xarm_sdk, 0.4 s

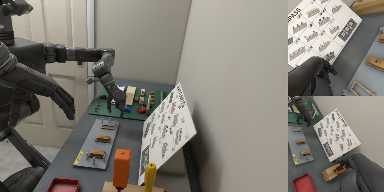R 521 -343 327, 0 0 -100, 63 78 0, 96, tips 15 -12 123, 21 106 124, 4 106 125, -13 107 122, -28 104 102. L 508 108 95, 0 1 -100, -98 19 0, 34, tips 15 -14 124, 15 -82 126, 6 -43 72, -10 -40 65, -21 -39 59. Base. Camera 846 -651 593, -23 87 -43, 94 31 11
right.set_servo_cartesian([520.5, -343.0, 327.1, -179.9, -0.3, 140.9])
right.set_gripper_position(850)
right.move_thumb(14.9, -12.1, 123.1)
right.move_index(21.1, 105.6, 124.2)
right.move_middle(3.9, 106.3, 125.3)
right.move_ring(-12.5, 106.7, 121.6)
right.move_little(-28.2, 104.4, 102.2)
left.set_servo_cartesian([508.0, 108.4, 94.7, -179.8, 0.3, -100.7])
left.set_gripper_position(299)
left.move_thumb(15.3, -13.8, 124.5)
left.move_index(15.2, -81.8, 125.7)
left.move_middle(5.8, -43.3, 72.5)
left.move_ring(-9.7, -40.5, 64.7)
left.move_little(-21.5, -39.4, 58.5)
base.move(0.0, 0.0, 0.0)

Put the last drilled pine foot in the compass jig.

right.set_servo_cartesian([520.5, -342.9, 327.2, -179.9, -0.3, 140.9])
right.move_thumb(14.9, -12.0, 123.1)
left.set_servo_cartesian([506.5, 205.7, 94.4, -179.7, 0.0, -117.7])
left.set_gripper_position(391)
left.move_thumb(14.9, -6.5, 124.4)
left.move_index(15.0, -87.2, 125.9)
left.move_middle(5.8, -43.2, 74.3)
left.move_ring(-9.7, -40.7, 66.5)
left.move_little(-21.4, -38.9, 59.6)
base.move(0.0, -0.1, 0.0)
